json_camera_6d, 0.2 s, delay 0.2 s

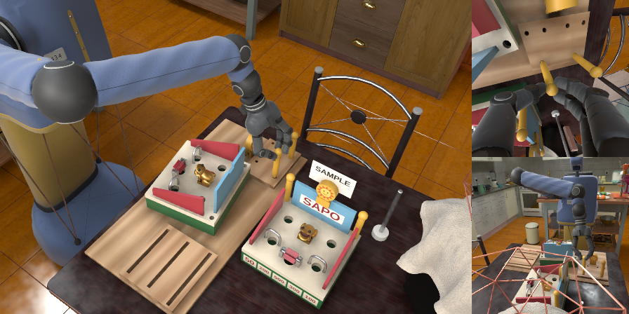R 122 -19 1361, 36 67 65, 70 -65 28, 12, tips 0 -18 176, 15 16 177, -15 17 178. Base. Camera 1139, 3 -67 -74
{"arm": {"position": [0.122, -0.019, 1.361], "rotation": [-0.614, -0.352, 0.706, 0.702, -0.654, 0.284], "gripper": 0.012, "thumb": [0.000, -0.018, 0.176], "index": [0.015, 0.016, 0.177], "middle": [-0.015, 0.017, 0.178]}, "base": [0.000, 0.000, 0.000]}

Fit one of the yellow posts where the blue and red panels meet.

{"arm": {"position": [0.099, -0.056, 1.321], "rotation": [-0.475, -0.426, 0.770, 0.816, -0.541, 0.204], "gripper": 0.000, "thumb": [0.000, -0.007, 0.172], "index": [0.015, 0.009, 0.174], "middle": [-0.015, 0.009, 0.175]}, "base": [0.000, 0.000, 0.000]}
